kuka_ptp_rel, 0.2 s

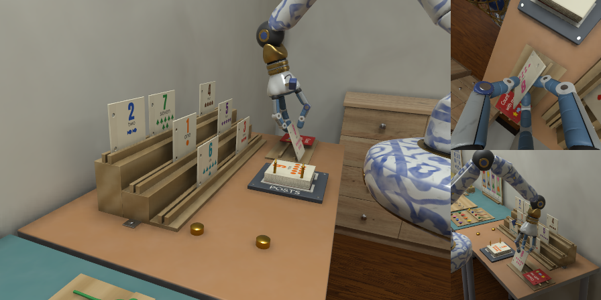R joints 28 38 7 100 -13 62 -13, 417 -188 93, -34 -1 -94, 94 -1 -34, 25, tips 0 -21 146, 17 10 146, -17 10 147. Torso joints 499. Base. Camera 277 701 301, 34 -89 -31, -93 -37 5

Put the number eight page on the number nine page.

PTP_REL {A1 -0.56, A2 2.76, A3 0.11, A4 -2.41, A5 -0.11, A6 -0.71, A7 0.11}
GRIP(32.4)
SET_thumb({thumb_x 0.0, thumb_y -0.7, thumb_z 0.0})
SET_index({index_x 0.7, index_y -0.6, index_z 0.0})
SET_middle({middle_x -0.7, middle_y 0.3, middle_z 0.0})
